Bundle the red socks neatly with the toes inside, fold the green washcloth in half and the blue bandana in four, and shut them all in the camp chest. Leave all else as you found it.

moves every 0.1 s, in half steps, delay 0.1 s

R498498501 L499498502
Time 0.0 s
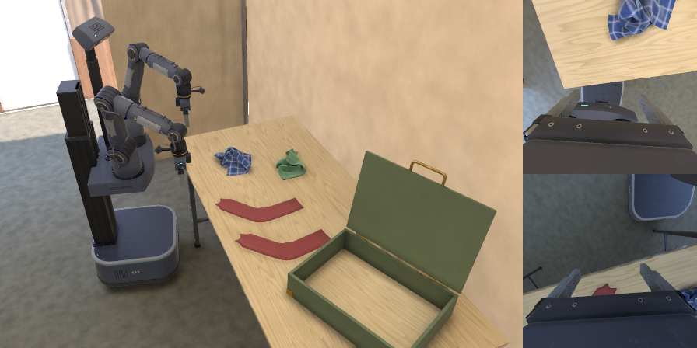C536 R410808671500600500485500599110e340720690 L405788766500600500515500401110e345719815

R498494501 L499494502
R499482502e500484500 L498482501e500484500
R499466502e500466500 L496468501e500466500
R496452501e498456501 L496454501e500456500
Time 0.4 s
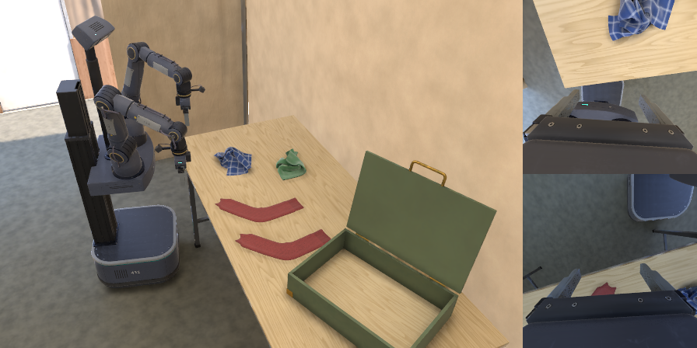C536 R410805671500600500485500599110e339719690 L405786766500600500515500401110e345718815

R496444501e496456501 L497444503e498456501
R499448502e498458501 L499448502e500458500
R499456502e500458500 L499456502e500458500
R498458501e502458499 L498458501e500458500
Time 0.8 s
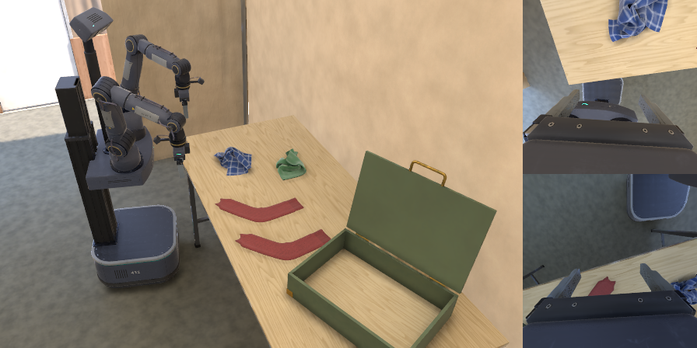C536 R410794671500600500485500599110e339710690 L405775766500600500515500401110e345709815

R498454501e500456500 L498456501e500456500
R496456501e500456500 L496456501e500458500
R497458503e500458500 L499458502e500458500
R499462502e502458499 L499462502e500458500
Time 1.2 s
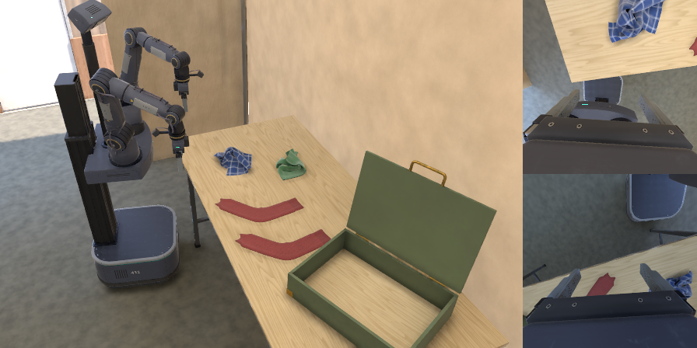C536 R410786671500600500485500599110e339701690 L405766766500600500515500401110e345700815

R499472502e506462498 L499474502e502462499
hold
hold
hold
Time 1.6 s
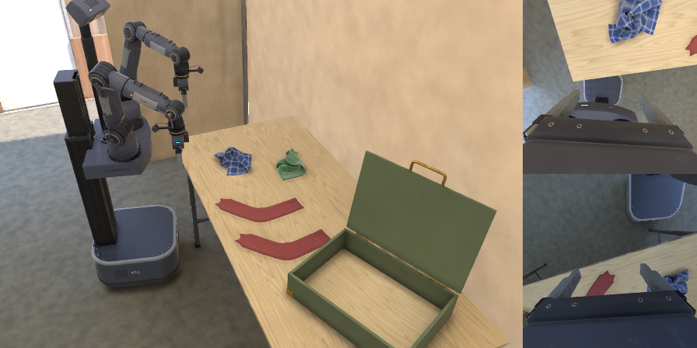C536 R410781671500600500485500599110e340693690 L405762766499600500515500401110e345692815

hold
hold
hold
R498498501 B501496501
B502491501
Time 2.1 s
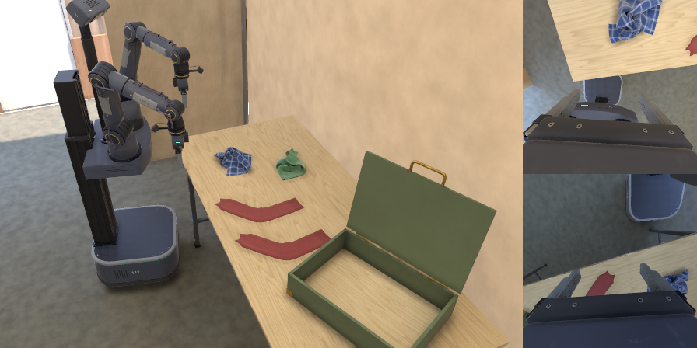C536 R410781671500600500485500599110e340694690 L405762766500600500515500401110e345693815

B504485502
B506479503
B507473505
B508468506
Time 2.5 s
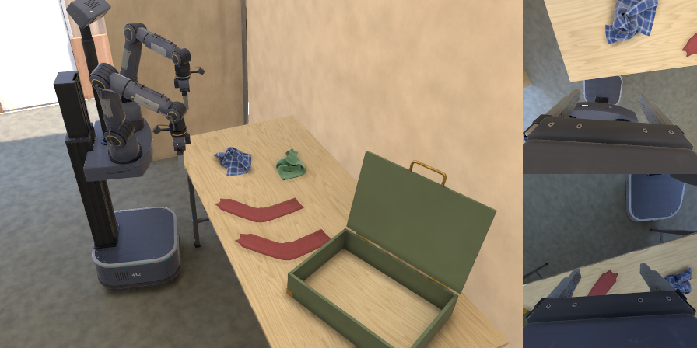C536 R413781666500600500484500599110e343694684 L408762761500600500516500401110e347693810

B509463506
B511457506
B512452508
B514447509
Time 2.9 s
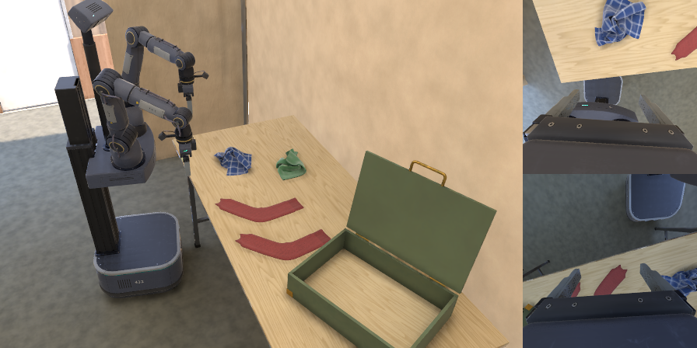C536 R421781653500600500483500598110e350694670 L414762748500600500517500401110e353693796

B514445509
B515440509
B516438510
B517434511
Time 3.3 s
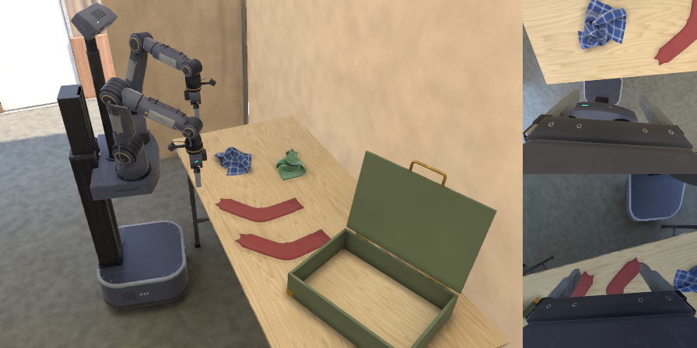C536 R433781634500600500480500598110e362694649 L424762729499600500520500402110e361693775

L498498500 B518430511
B518430511
B519429512
B520426512
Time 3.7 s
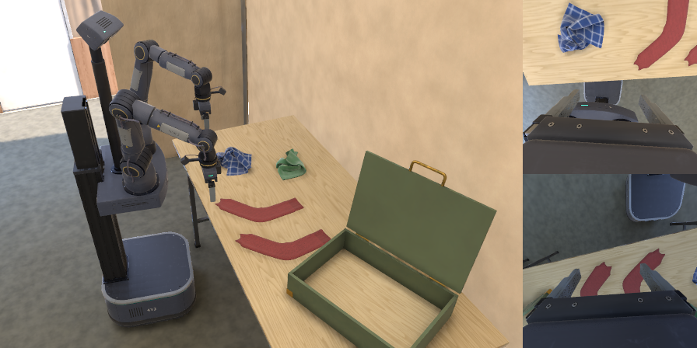C536 R449781611500600500477500597110e377694624 L437762705499600500523500403110e373693749

B519427512
B519426512
B519427512
B519427512
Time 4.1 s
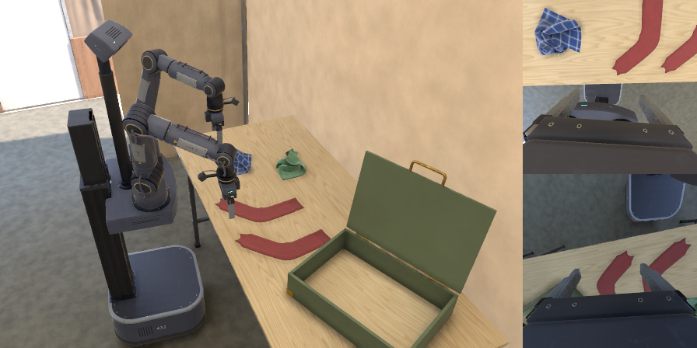C536 R468781586500600500473500596110e395694597 L452762680499600500526500404110e386693722

B518429511
B518432511
B518433511
B517436510
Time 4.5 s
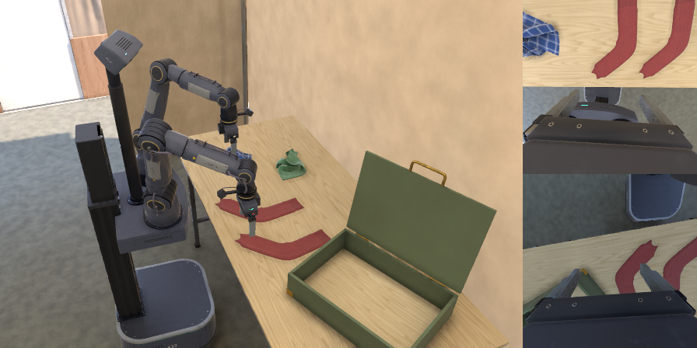C536 R486781563500600500470500595110e414694571 L467762656500600500530500405110e400693696

B516437510
B515442510
B514446509
B512451508
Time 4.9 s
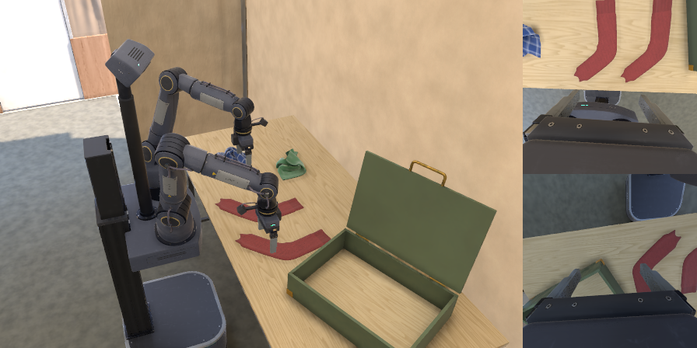C536 R503781544500600500467500594110e430694550 L481762636499600500533500405110e413693674

B511456507
B510459507
B509465505
B508471505
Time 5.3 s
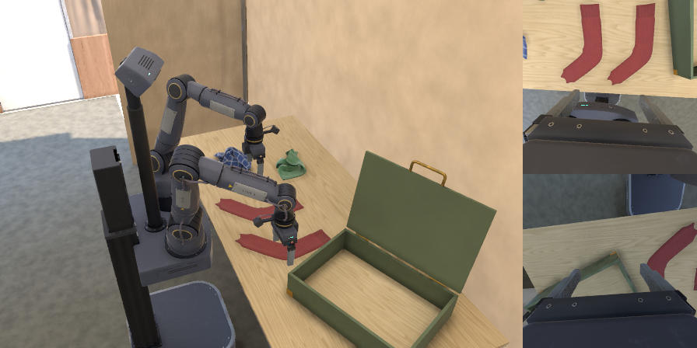C536 R516781529500600500465500594110e442694534 L492762622499600500535500406110e423693658

B506476504
B504483503
B503487502
B502494501
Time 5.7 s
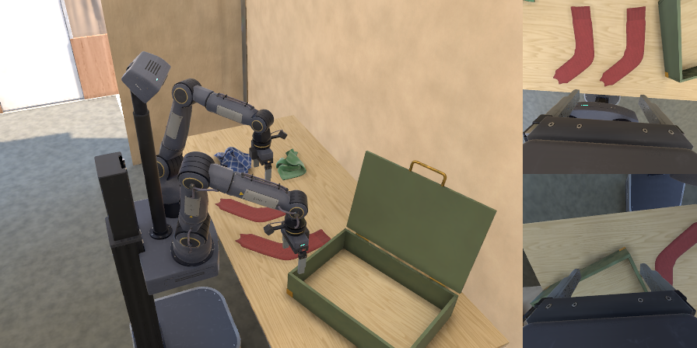C536 R523781522500600500464500593110e449694525 L497762614499600500536500407110e428693649

hold
hold
hold
hold
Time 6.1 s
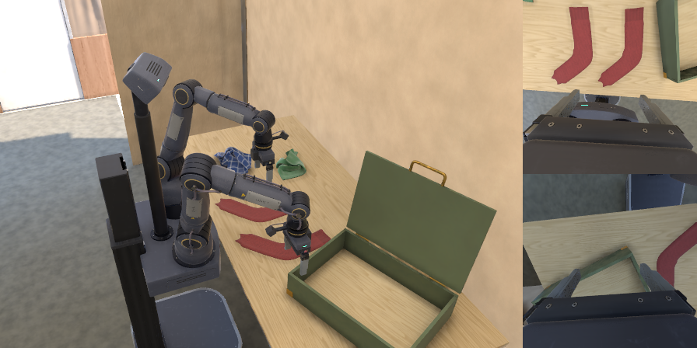C536 R524781521500600500464500593110e451694524 L498762613499600500536500407110e429693648

hold
hold
hold
E510503
E535511
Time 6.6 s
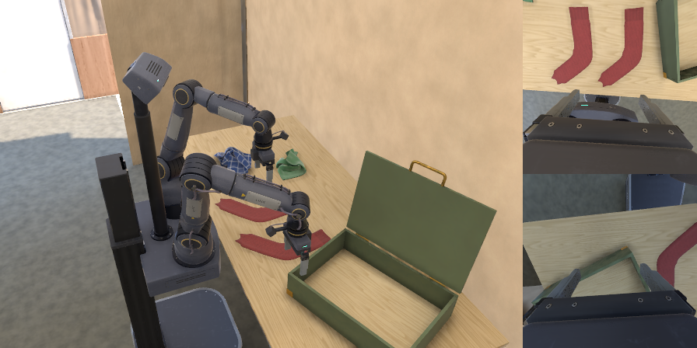C536 R524781521500600500464500593110e451694524 L498762613499600500536500407110e429693648

E565520
E585526
E584526
E560518
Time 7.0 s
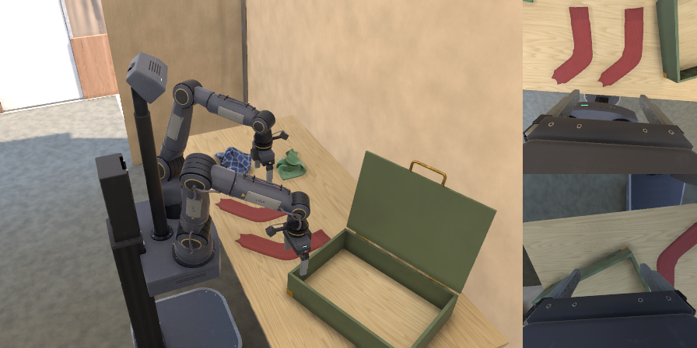C536 R524781521500600500464500593110e451694524 L498762613499600500536500407110e429693648

hold
hold
hold
hold
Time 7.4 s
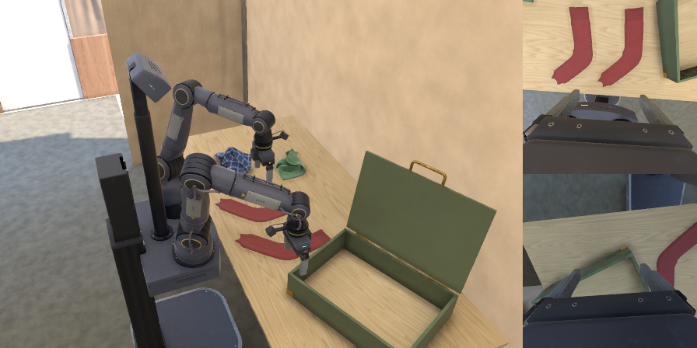C536 R524781521500600500464500593110e451694524 L498762613499600500536500407110e429693648

hold
hold
R499500521500492500460 L493506508500498500460
R500504545500484500460 L485516516500494500460
R502506574500476500460 L479524528500490500460
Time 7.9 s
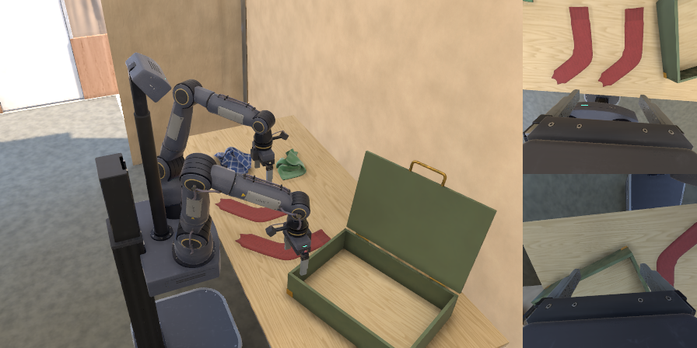C536 R524781522500600500462500593110e451694524 L498763613499600500536501407110e429693648

R503508593500468500460 L474532535500486500500
R503510604500464500460 L471536538500484500460
R506510609500462500467 L471538538500484500460
R506510609501462498500 L471538538501484498470
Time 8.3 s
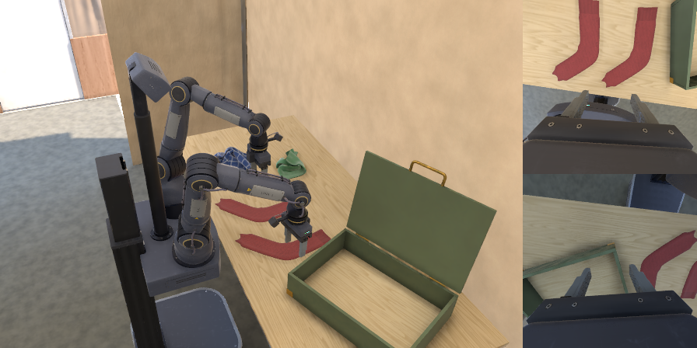C536 R525784540500600500443500582070e454694525 L493769620499600500545501411070e425692652

R504510608501462498500 L470538540501486498500
R504510608500462500500 L468538539500486500500
R504510608500462500500 L471536538498484499500
R505512611502462501500 L470538540500484500500
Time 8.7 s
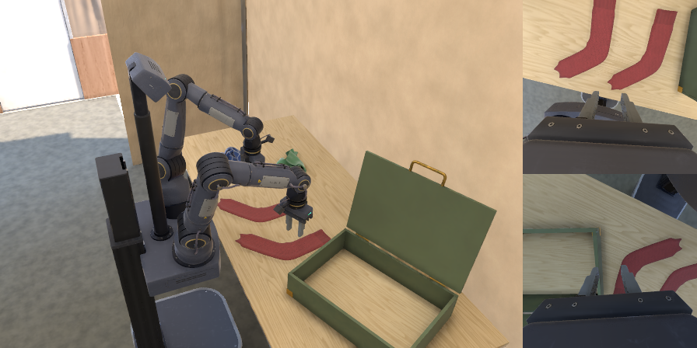C536 R526786563500600500423500564040e463696528 L488777627500600500554500416040e420691656

R505510607503464499500 L471536538500484500500
R504510608501462498500 L469538537500484500500
R505510607501462498500 L471538538500484500500
R505510607500462500500 L471538538500486500500
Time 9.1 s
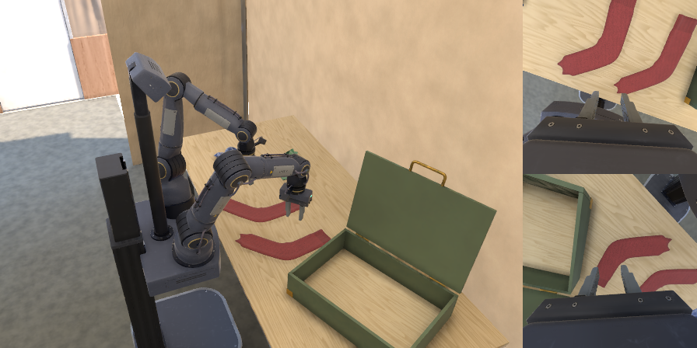C536 R528789586500600500408500540040e476699536 L482786636500600500564500423040e416691659

R506512607500462500500 L471536538500486500500
R505510607500464500500 L471536538500484500500
R505510607503464499500 L471538538500484500500
R506510609503462499500 L469538537500484500500
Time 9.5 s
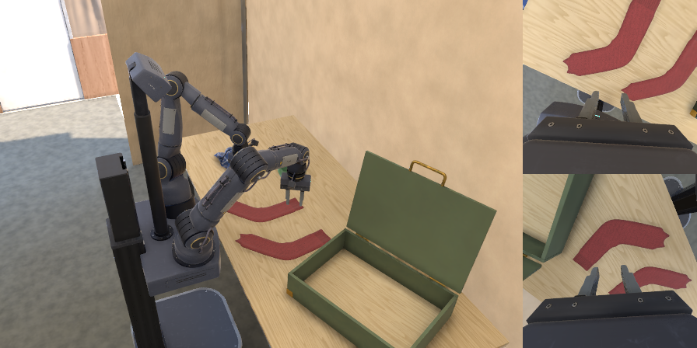C536 R529791608500600499401500514040e487704548 L476794644500600500572500431040e414691662

R505512607500462500500 L471538538500484500500
R505512607500462500500 L471538538501486498500
R505516607501462498500 L471540538501486498500
R506524603501464498500 L471542538500486500500
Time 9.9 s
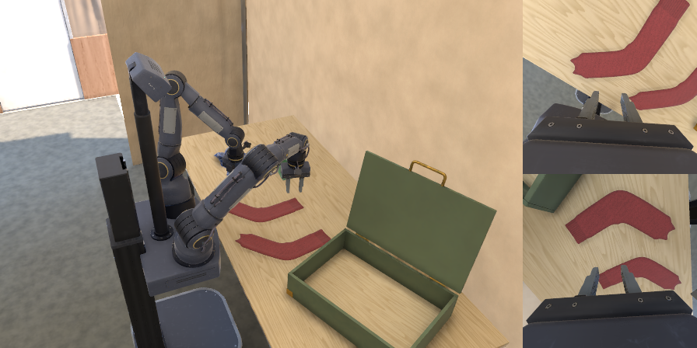C536 R530794631499600499401499485040e496713565 L470802652500600500579500439040e413691664

R505536600503468499500 L471548538502486501500
R505554588503474499500 L471554536502488501500
R504570574501478498500 L473560532500490500500
R503586559500486500500 L473564531
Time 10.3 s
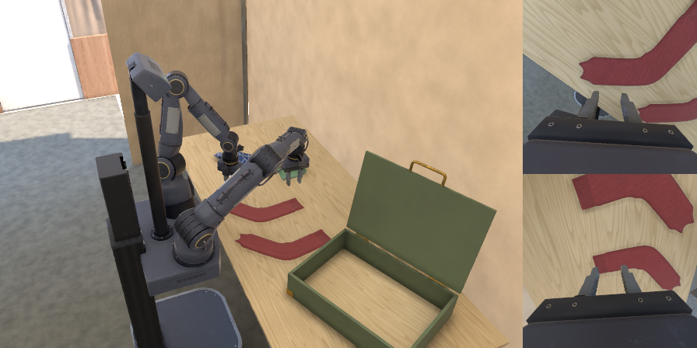C536 R532801652500600500407500463040e500725583 L464813660500600500585500447040e416692665

R503596542501494498500 L477562526
R503600531 L481560523
R501596526e513568533 L482556519
R501578520e510558523 L487544517
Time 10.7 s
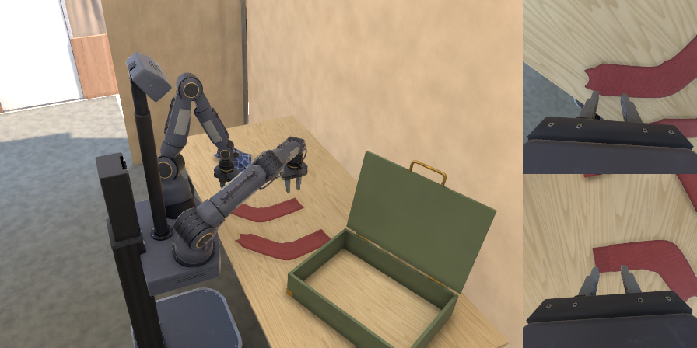C536 R532821663500600499410500456040e502738595 L459826666500600499586500449040e429695666

R499554513502500501500 L491532512
R500528506 L494518504
hold
hold
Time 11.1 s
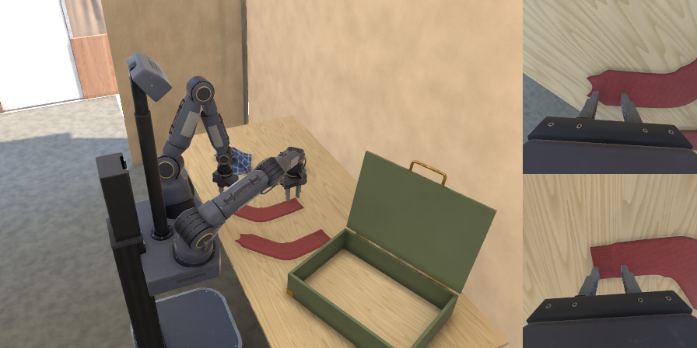C536 R532834666500600500410500456040e504748599 L458834669500600499586500449040e437699668

hold
hold
hold
R497496497 L499496497
hold
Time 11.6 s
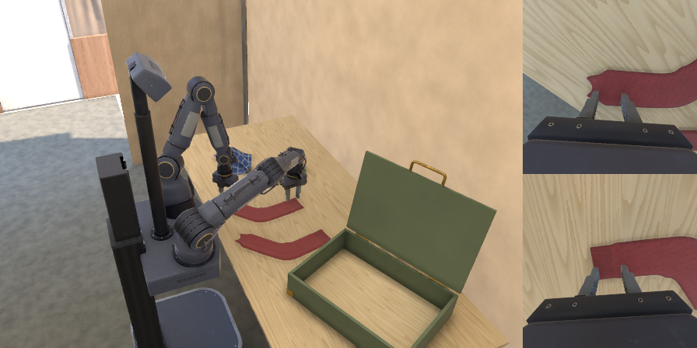C536 R533834666500600500410500456040e504748599 L457834669500600500586500449040e438699668

hold
hold
R499516497 L499516497
R499532497 L499532497
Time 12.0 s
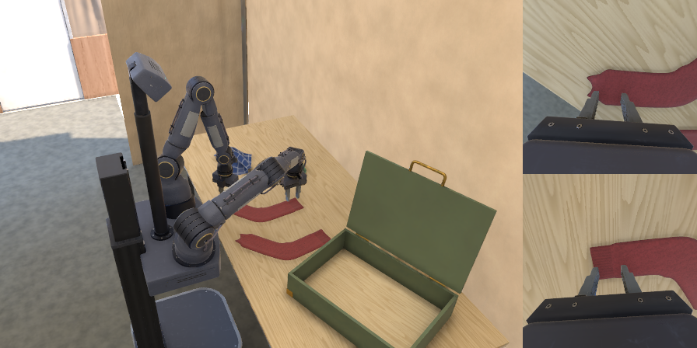C536 R532834666500600500410500456040e504747598 L458834669500600500586500449040e437699668

R501540498 L501540498
R501534498 L500536500
R499532497 L498532499
R499524497 L499524497
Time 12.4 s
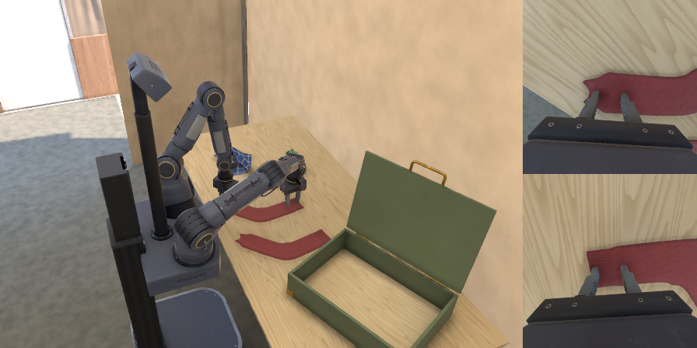C536 R532842666500600500410500456040e504751600 L457842669500600500586500449040e447705668

R499514497 L501512498
L501506498
hold
hold
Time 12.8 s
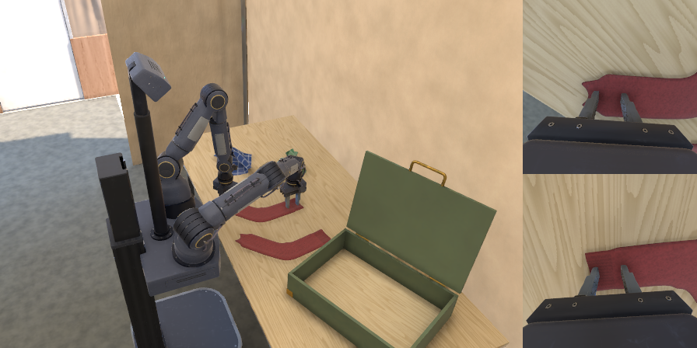C536 R533844666500600500410500456040e504753600 L457844669500600500586500449040e450707668

hold
R493504495500500500490 L504506495500500500490
R488504493500500500490 L509504493500500500490
R485504490500500500490 L514504490501500498490
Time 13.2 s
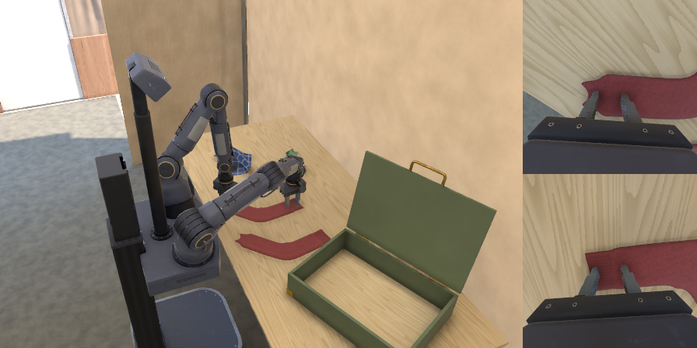C536 R532844666500600501410500456040e504753600 L458844668500600500586500449040e450707668

R485502490 L512504490500500500490
R485502490498500499490 L512502490500500500490
R486502491498500499490 L512502492500500500490
R489502494499500502490 L508502495500500500490
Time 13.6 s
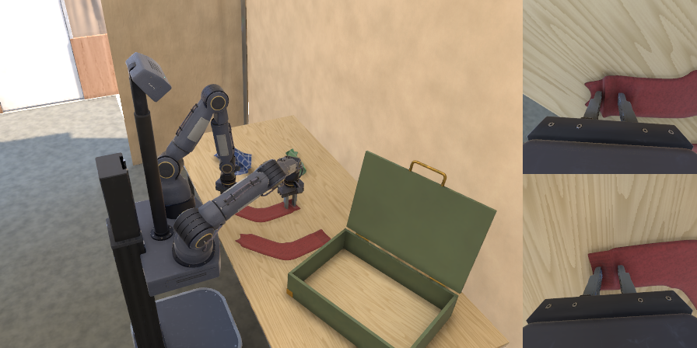C536 R529844665501600500410501456022e504750599 L461844667500600500586500450028e451707666

R495502496499500502490 L501502496500500500490
R495502496500500500490 L501502498500500500490
R497502497500500500495 L496502499500500500494
L496502499500500500495
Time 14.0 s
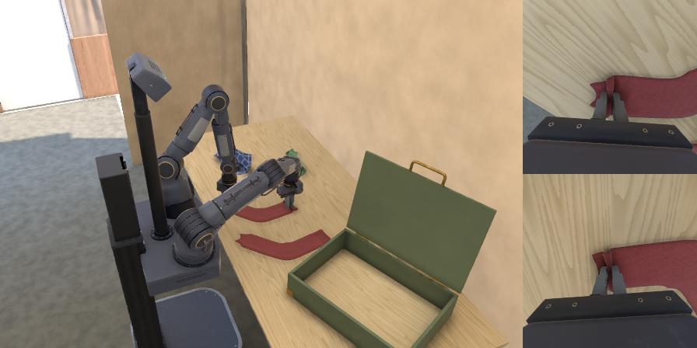C536 R529844664500600500410500456004e504749598 L462844666500600500586500450004e452707666

hold
hold
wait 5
R499484497 L496484499
R499464497 L497464497
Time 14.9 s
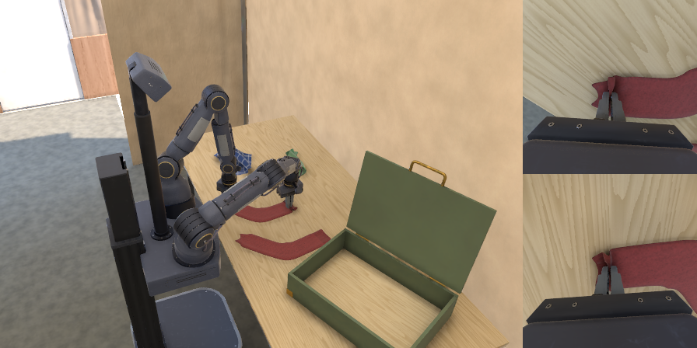C536 R529844664500600500410500457004e504749598 L462844666500600500586500450004e452707666

R500442494 L502444490
R503428486 L504430484
R509412476 L509414476
R513408466501500498500 L513408464
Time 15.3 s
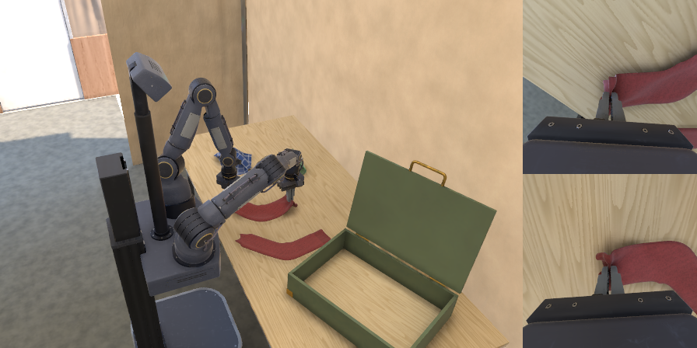C536 R529831662500600500410500457004e504743595 L462831664500600500586500450004e440699664

R522420448501498496500 L521420444500498500500
R526442431504498495500 L526442424
R534468417505498493500 L532470409500496500500
R534488410505496491500 L536488400500496500500
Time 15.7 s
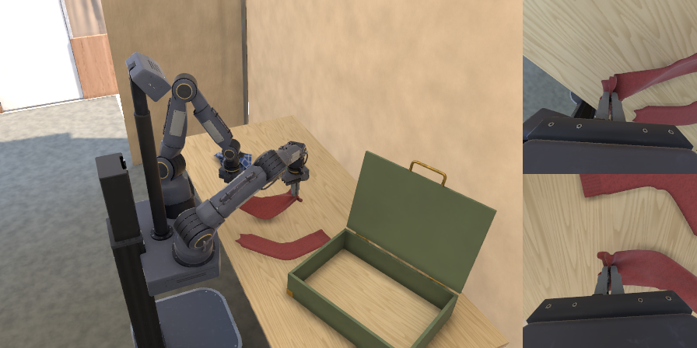C536 R534816651503600502410504456004e504730584 L467816652500600500587500451004e424692660

R535500406505496491500e510472418 L536498398500496500500
R536500405505496491500e507476419 L534502398
R535500406504496491500e501478423 L534502398498496499500
R535500408504496491500 L536502398498496499500
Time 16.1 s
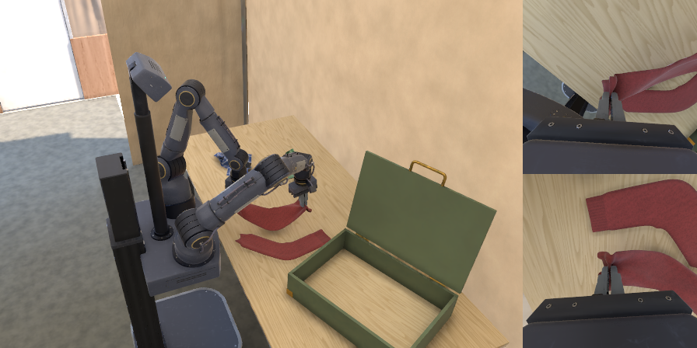C536 R542816631509599506412511453004e505723567 L475816631500600501588500453004e431693647

R534500410505496491500 L536502400500496500500
R535502406506496489500 L536502400500496500500
R533506412504496489500 L532506405
R528514425504498489500 L529514419498498499500
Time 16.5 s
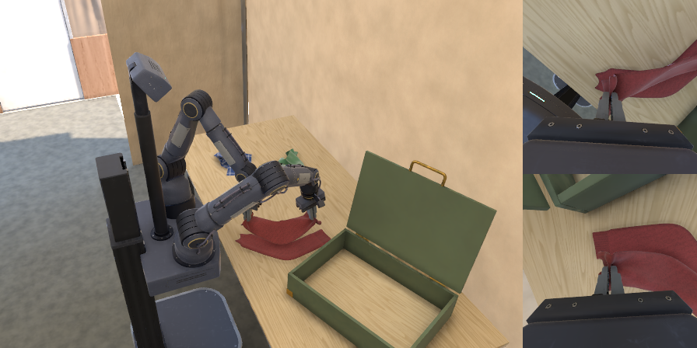C536 R550817612516598511415520451004e503719551 L483817609500600501590500456004e438697633

R521532446507498488500 L521532439498498499500
R511546470508498486500 L512548468498498499500
R503554493507500488500 L503554493
R499554508505500491500 L499554508
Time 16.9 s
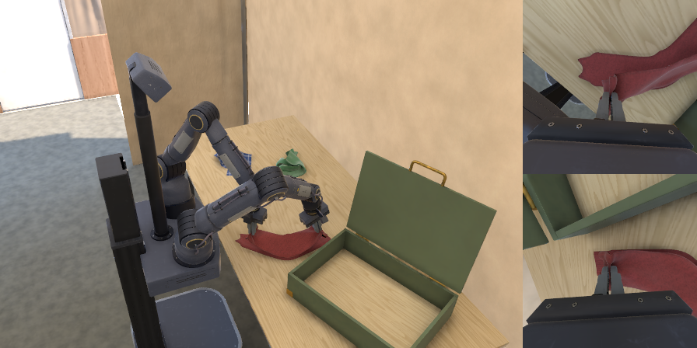C536 R554824602525596516418529451004e503719544 L487824599500600500590500457004e444703623

R496550518 L496550518
R496542522501500496500 L496544522
R497540525501500498500 L497540525
R497538525497500503500 L497538525
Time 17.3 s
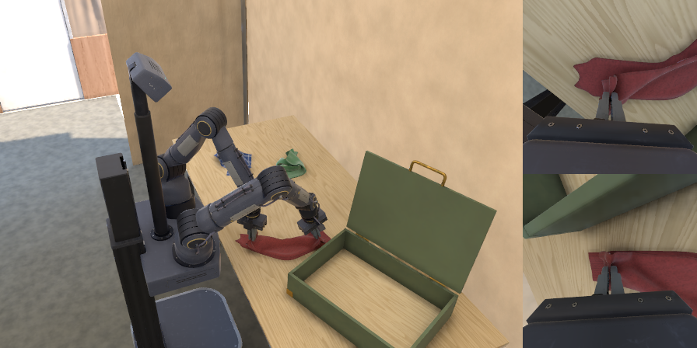C536 R554835606528594518419533452004e506722549 L487835602500600500590500457004e451708621

R499534521492500510500 L495534524
R497526518490500515500 L497526518
R498518512489500517500 L497518514
R496512509490500515500 L498514510
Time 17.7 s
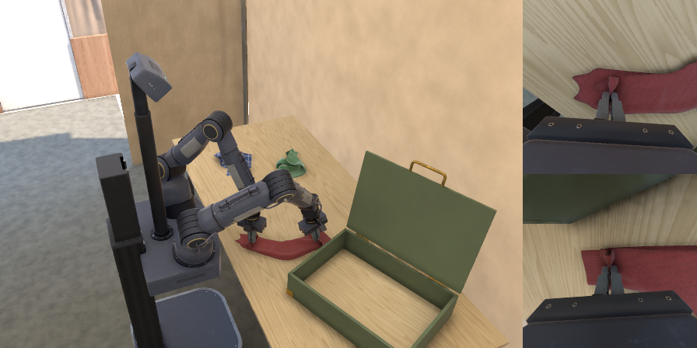C536 R554842610520597512416523450004e511729554 L487842606500600500590500457004e456712621

R497504507495500509500
R497500503
R497500501
hold
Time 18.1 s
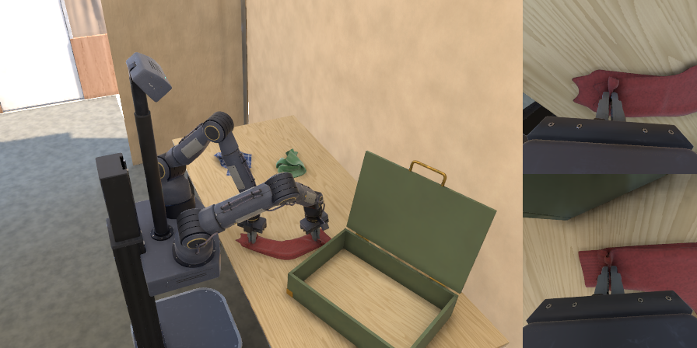C536 R554843610514599509415517450004e513733556 L487843607500600500590500457004e457713621

hold
hold
L497500501
L497500503
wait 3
R497500501500500500508 L497500501500500500508
hold
